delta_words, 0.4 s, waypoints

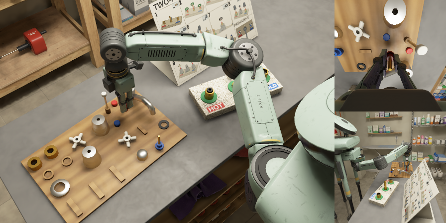R -150 869 683, 0 100 0, -66 0 75, 16. Base. Camera 943, -1 80 60, 100 1 0

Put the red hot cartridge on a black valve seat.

R right 60 up 63 away 13 tipaway 0 close 7 B500500500
